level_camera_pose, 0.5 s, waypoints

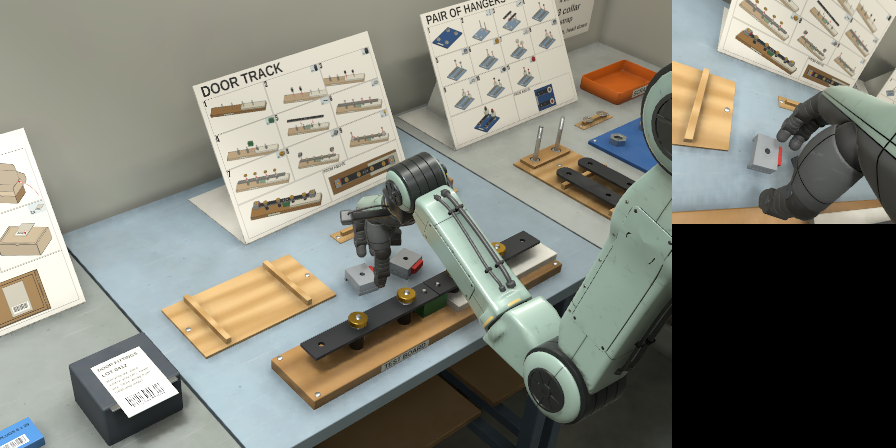R 95 888 1161, 1 100 -1, -20 1 98, 64, tips 19 14 149, 30 98 150, 8 98 149, -13 48 80. Base. Camera 1812, 2 57 82, 100 -4 0
R524722540501600499480501598064t500500500i500500500m500500500r500500500 B500500500

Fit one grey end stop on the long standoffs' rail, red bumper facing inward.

R520728548500600499452501588064
